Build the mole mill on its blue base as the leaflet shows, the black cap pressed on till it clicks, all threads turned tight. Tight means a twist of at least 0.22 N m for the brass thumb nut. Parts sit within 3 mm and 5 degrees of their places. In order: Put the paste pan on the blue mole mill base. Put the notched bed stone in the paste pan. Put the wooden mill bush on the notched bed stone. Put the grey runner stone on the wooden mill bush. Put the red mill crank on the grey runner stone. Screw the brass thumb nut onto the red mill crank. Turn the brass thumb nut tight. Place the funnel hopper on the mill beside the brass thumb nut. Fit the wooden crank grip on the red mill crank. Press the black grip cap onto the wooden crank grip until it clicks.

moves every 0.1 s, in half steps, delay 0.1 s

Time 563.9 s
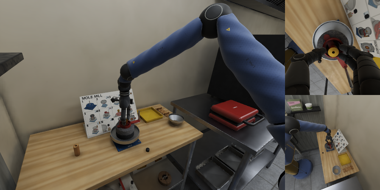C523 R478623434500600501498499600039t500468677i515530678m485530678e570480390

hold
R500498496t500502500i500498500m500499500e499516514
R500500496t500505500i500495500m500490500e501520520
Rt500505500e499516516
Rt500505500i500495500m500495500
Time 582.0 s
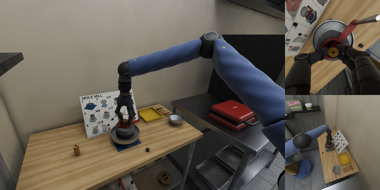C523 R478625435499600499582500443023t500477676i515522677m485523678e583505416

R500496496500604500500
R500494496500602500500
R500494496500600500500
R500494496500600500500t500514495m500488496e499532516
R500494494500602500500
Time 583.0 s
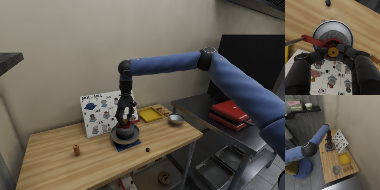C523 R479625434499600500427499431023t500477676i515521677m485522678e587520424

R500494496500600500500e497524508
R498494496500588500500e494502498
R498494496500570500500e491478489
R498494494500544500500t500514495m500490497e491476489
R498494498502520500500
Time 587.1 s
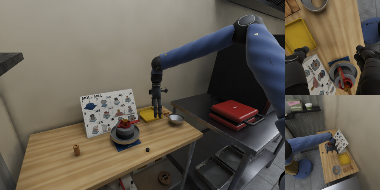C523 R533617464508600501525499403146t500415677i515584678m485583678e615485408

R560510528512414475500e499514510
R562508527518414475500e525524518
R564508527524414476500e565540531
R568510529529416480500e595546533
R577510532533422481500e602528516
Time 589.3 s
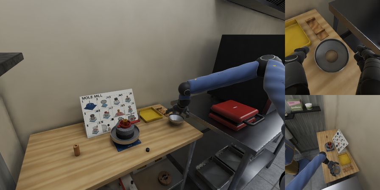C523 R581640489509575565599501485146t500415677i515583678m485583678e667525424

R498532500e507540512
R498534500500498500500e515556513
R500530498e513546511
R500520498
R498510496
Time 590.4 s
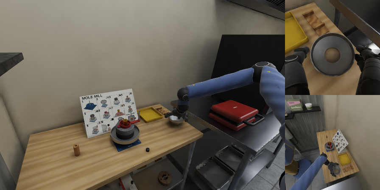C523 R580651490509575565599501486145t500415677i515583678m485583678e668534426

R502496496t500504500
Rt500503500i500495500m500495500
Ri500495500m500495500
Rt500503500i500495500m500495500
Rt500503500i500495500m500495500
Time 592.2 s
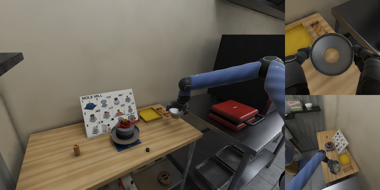C523 R576627487507575566599502488124t500424677i515570678m485570678e669522422

R427408457500492498500e453446493
R414426450500492498500e431426487
R406442447500492500500e417420484
R399452441500492500500e415440490
R399460439500490500500e415462496
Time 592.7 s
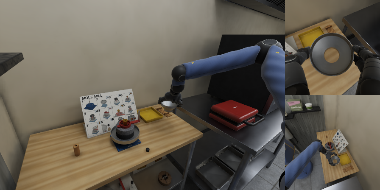C523 R553609474502575566600501496124t500424677i515570678m485570678e650503418

R397462442500490498500e413466494
R397462442500490500500e411468493
R395462438500492500500e413470490
R397462438500492500500e415474488
R397464440500490500500e414466476
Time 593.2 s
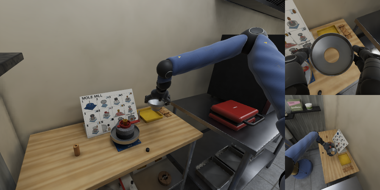C523 R526600459497575566600500504124t500424677i515570678m485570678e625494415

R399464441500490500500e410444457
R399464441500490500500e412450456
R399464439500490500500e417470466
R399468441498492500500e422484474
R401476443498492500500e416470454
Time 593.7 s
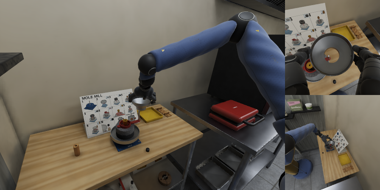C523 R499592444493575565599500512124t500424677i515570678m485570678e601482404

R403496443500492500500e408470449
R414522446e409496467
R435556459500496502500e422528498
R458580475e439544517
R483576489e457544521
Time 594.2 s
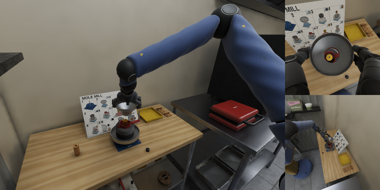C523 R479601433490575565599500516124t500424677i515570678m485570678e579482397

R496560494e473538520
R500536496e487526515
R500520494
R500510494
R500504496
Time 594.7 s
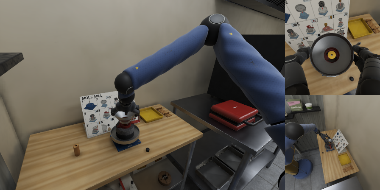C523 R479612432489575565599500516124t500424677i515570678m485570678e574488400

hold
hold
hold
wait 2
R500502494510498501500
R499504490518498505500
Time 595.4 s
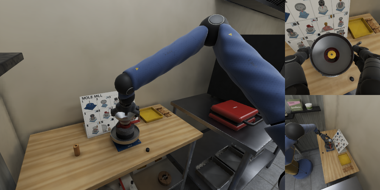C523 R479612433489574567599500517124t500424677i515570678m485570678e574488399

R499506486522500504500
R501506488522500504500e443490460
R501510492516500503500e453492467
R502508496e477502488
R502508498
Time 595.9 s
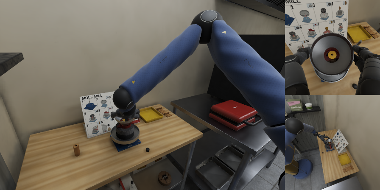C523 R479615431486563577599501517124t500424677i515570678m485570678e563486392

R502504496
R499500492498500498500
R499498490494500498500
R498498498486500497500
R499500510478500496500
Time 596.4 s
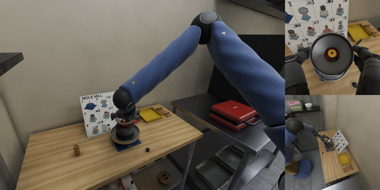C523 R479616431487567573599500517124t500424677i515570678m485570678e566487394

R499506512480500498500
R499508508486500499500
R496504500
R498500496
hold
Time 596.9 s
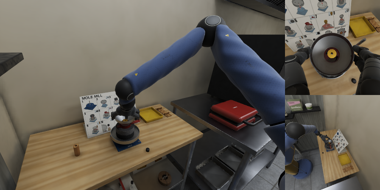C523 R479618433488574566599501517123t500424677i515571678m485570678e571489399

hold
R500498498t500507501i500494501m500495501
R500496498t500499500i500499500m500500501
Rt500499500i500502500m500502500
R500494496t500498500i500503500m500503500
R500482496t500497500i500504500m500504500
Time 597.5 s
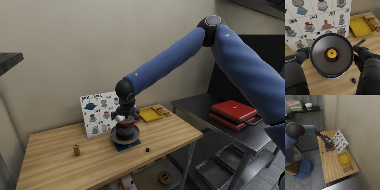C523 R479618433488574566599501517127t500422677i515572678m485572678e572489399

R500466498t500495500i500509500m500509500
R498446498i500507500m500508500
R494432494t500498500m500505500e521468482
R479430486500494498500
R458438475500488498500
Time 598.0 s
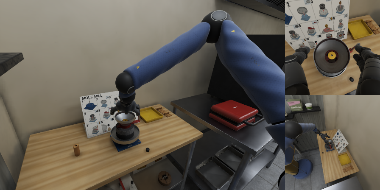C523 R478606432488574566598501517141t500417677i515580678m485581678e576482395

R429470461500476498500
R404500449498466498500e470514496
R393522444498458498500e464524505
R387526440498454500500e467530511
R387526440498452500500e469536516
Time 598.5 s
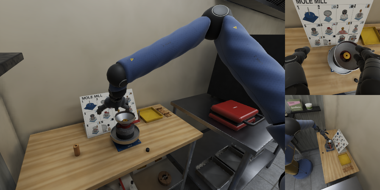C523 R455603421472576559590499544141t500417677i515580678m485581678e568484393

R389526438498450498500e469540516
R387526440498448498500e467542517
R387532440498450500500e465548519
R393546444498450500500e462556523
R404564447498452500500e458566525
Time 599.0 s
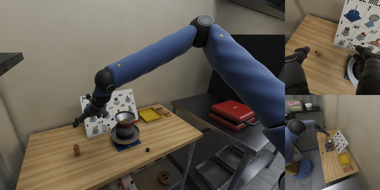C523 R428610407454577544566497575141t500417677i515581678m485581678e560491394

R427584461498462500500
R448598472498472500500
R473592482500484502500
R489574489
R497548492500498502500
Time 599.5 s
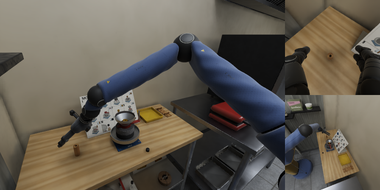C523 R410633398444578528541497591141t500417677i515580678m485581678e548510399

R502530496
R502514498
R500508498
hold
R500500498
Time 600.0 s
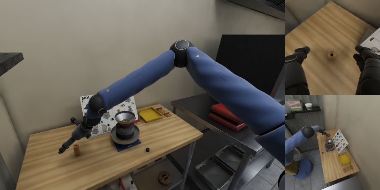C523 R410639398444578528541497591141t500417677i515580678m485581678e547513400

hold
hold
R502502494t500505500i500495500m500497500
R503506492t500513500i500487500m500489500
R505512492498500500500
R505518492i500488500m500490499
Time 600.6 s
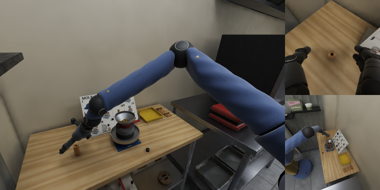C523 R411641397444578527541497591125t500426677i515573678m485575679e547514401

R504522496t500504500i500487500m500489500
R500520496t500504500i500487500m500489500
R500520496t500505500i500487500m500488500e490514499
R500520496t500507500i500487500m500488500
R500514498t500509500i500488500m500488500
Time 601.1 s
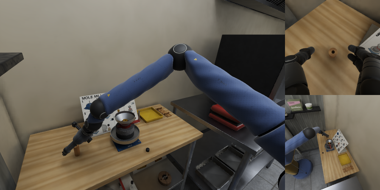C523 R411647396444578527541498591100t500434677i515554678m485558678e545517401

R500510500t500509500i500488500m500488500
R500506498t500509500i500488500m500488500
R500504496t500509500i500488500m500488500
R500502496t500509500i500495500m500488500
Rt500511500i500495500m500495500
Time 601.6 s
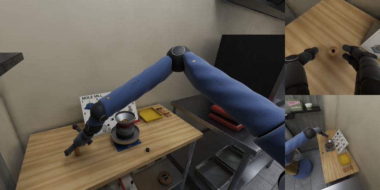C523 R411649396444578527541498591069t500447677i515537678m485541678e544518402

Rt500512500m500495500
Rt500512500m500497500
Rt500501500i500498500
Rt500504499i500495499m500494499
R500498498t500507500i500496500m500495500
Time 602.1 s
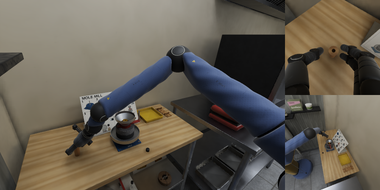C523 R411650396444578527541498591051t500460677i515533678m485534678e544518402

Rt500512500i500489500m500488500
Rt500512500i500489500m500489500
Rt500512500i500490500m500494500
Rt500506500i500495500m500495500
Rt500505500m500497500
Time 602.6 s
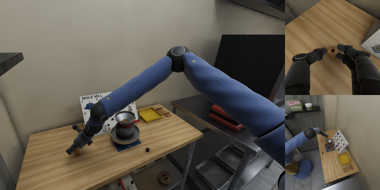C523 R411650396444578527541498591024t500475677i515521678m485522678e544519402

Rt500504498i500497499m500496499
Rt500510496i500492497m500492497
R498496498t500512495i500490496m500491496
R500486498t500508497i500493497m500493497
R500472498t500508497i500493498m500493498
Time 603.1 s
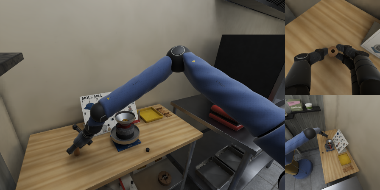C523 R411649396444578527541498591020t500477676i515520677m485521678e545518402

R500450498t500509497i500493498m500492498
R500430498i500492498
R506404502500498498500
R514388505500496498500
R529384514500494498500t500510497e562432497
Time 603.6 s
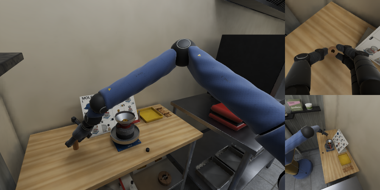C523 R412635397444578526540498591020t500477676i515519677m485521678e550510400

R546388523500492496500t500511496i500491497m500491497e577434504
R565402531498490496500t500512496m500490497e589444515
R579416538498490496500i500490497
R591436543498490494500
R600450547498490494500i500491497
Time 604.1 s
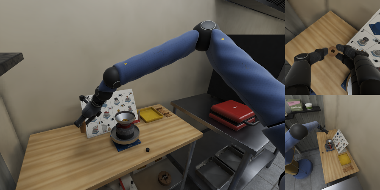C523 R428606404444580521533498594020t500477676i515519677m485520678e577491403

R604460550498490494500e616482527
R606466550498490494500e616486523
R606466550500490494500e616490519
R606468550500490494500e614496518
R606468552500490494500t500511496i500492497m500491497e615498513
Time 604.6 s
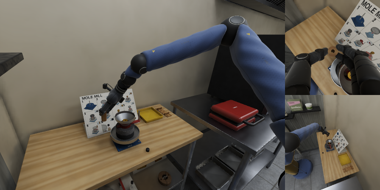C523 R456596418445582516524498597020t500477676i515519677m485520678e608486409

R608468550498490494500e613500508
R606468550498490494500e611502504
R606468550500490494500e606504500
R608468550500490494500e604504496
R606468550500490494500e600506491
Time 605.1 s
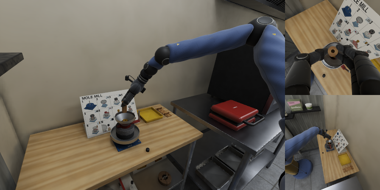C523 R484588432447584510515498599020t500477676i515519677m485520678e638486408

R606470550500492496500e598512491
R602474549500494496500e599538505
R589494541e583548514
R571522533498498496500e557542512
R540542519
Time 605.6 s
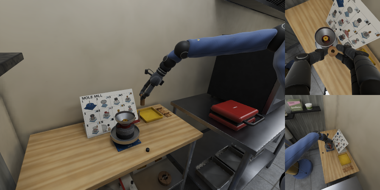C523 R510584444448585507509498600020t500477676i515519677m485520678e661493409

R517550507
R504540500
R502526496
R500512496
R500504496
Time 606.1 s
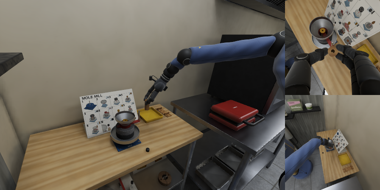C523 R514594446449586506509498600020t500477676i515519677m485520678e663498411

hold
hold
hold
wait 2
R486498499
R470498500500500502500
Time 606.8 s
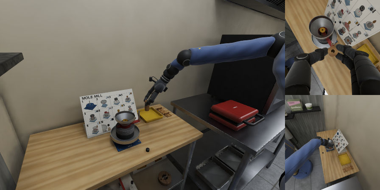C523 R514595446449586506509498600020t500477676i515519677m485520678e662498411

R456498499500500504500
R450500502500500504500
R456502501500500504500e469504512
R466506499500500504500
R482508497
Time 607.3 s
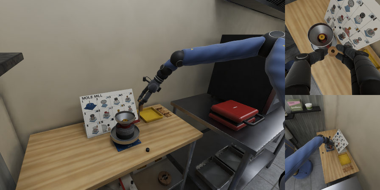C523 R502596447447584506509499600020t500477676i515519677m485520678e653498414

R494512498
R500506498
hold
hold
R500510496
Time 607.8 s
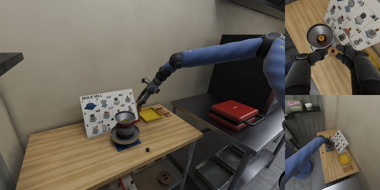C523 R502598447446584506509499600020t500477676i515519677m485520678e652499415

R500524496
R500538496
R500544496
R500548496
R500546496e495524514
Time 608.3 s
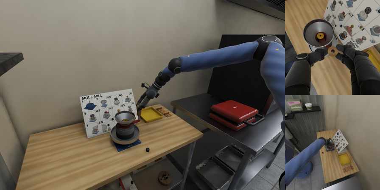C523 R502607447446584506509499600020t500477676i515519677m485520678e651502417

R500540496e495520512
R500530496e497516510
R500522496
R500516496
hold
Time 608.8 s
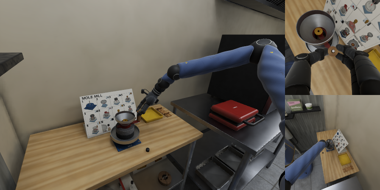C523 R502616447446584506509499600020t500477676i515519677m485520678e650506420

R500500496
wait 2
R500496496t500508498i500493498m500492497
R500494496t500503499i500498499m500497499
Rt500499500i500501500m500501500
R500494496t500498500i500502500m500502500
R500482498t500497500i500503500m500503500
R498468498t500496500i500504500m500504500
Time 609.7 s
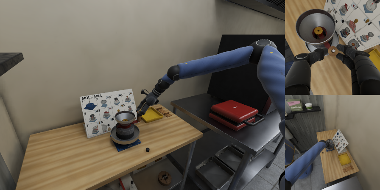C523 R502616447446584506509499600025t500475676i515522678m485523678e650507420

R498450496t500493500i500509500m500508500
R500440494t500495500
R505438486500502496500t500496500
R510450473499504492500i500502500
R517484453499508486500e487464481
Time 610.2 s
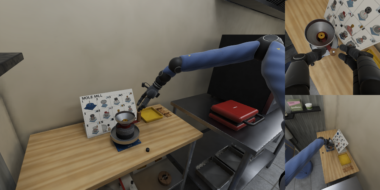C523 R503603445447585506510499599039t500468676i515530678m485530678e652502417

R523522434499512480500e471472488
R530552418498516472500e454496507
R534566413495518466500e435498511
R533576411493520462500
R530582416491520463500
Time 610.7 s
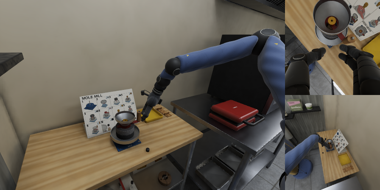C523 R512616425471595509524498597040t500468676i515531678m485531678e638495415

R525592426491520463500
R521602438489520465500e381518513
R515604457490516471500e395532518
R510598469493510481500e420550526
R507580483497506490500e457566535
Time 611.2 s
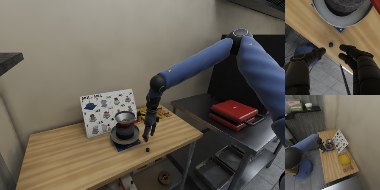C523 R517642411499600503538497592040t500468676i515531678m485531678e612500419

R503560492e485572537
R502538496500500500500e498554528
R500522496
R498510496
R498506496
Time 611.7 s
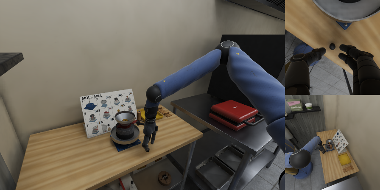C523 R518653410500600503539497592040t500468676i515531678m485531678e609511424

hold
hold
hold
R498506496t500502500i500499500m500498500
R498518496t500505499i500496499m500496499
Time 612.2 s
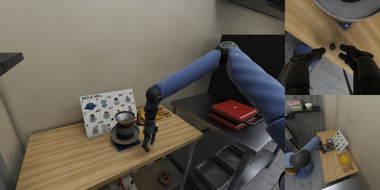C523 R518654410500600503539497592040t500468676i515531678m485531678e609511425

R498526496t500501500i500499500m500498500
R498528498500502500500
R498522498
R500516496500500500500m500501500
R500506496
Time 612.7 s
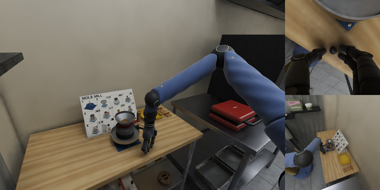C523 R517661410500600503540497592037t500469676i515529678m485529678e607516427

R500502496
R500502498
hold
Rt500499501
hold
Rt500503501i500496500m500496500
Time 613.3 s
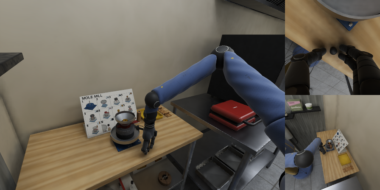C523 R517661410500600502540498592037t500470676i515529678m485529678e607517427

R502500498t500511500i500489500m500488500
Rt500512500i500489500m500488500
R502502500t500504499i500498500m500498500
Rt500510497i500493498m500493498
Rt500517494i500487496m500488496
Rt500521492i500483494m500483494
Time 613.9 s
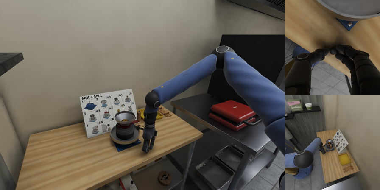C523 R517661410500600502540498592015t500481675i515519677m485519677e607517427

Rt500514494i500487496m500488496
Rt500510496i500491497m500492497
Rt500508497i500492498m500493498
Rt500507497i500493497m500494498
Rm500495498
R500496496t500506498i500494498
R500486496m500496498
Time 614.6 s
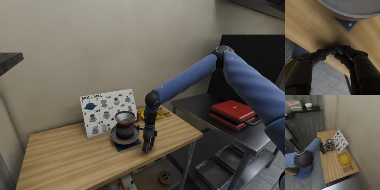C523 R518661410500600503540497592011t500483675i515517677m485516677e607517427

R500474498t500506498
R498454500
R498436502t500507498m500495499e517464485
R495414508e520450476
R491396519e524444472
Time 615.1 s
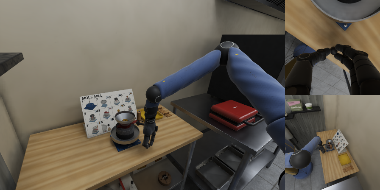C523 R517648411500600503540497592011t500483676i515517677m485517677e611508423

R486390531e522446472
R483392541t500505498m500496499
R478398554i500495499
R475404562t500504499m500497499
R471408568500500498500i500496499
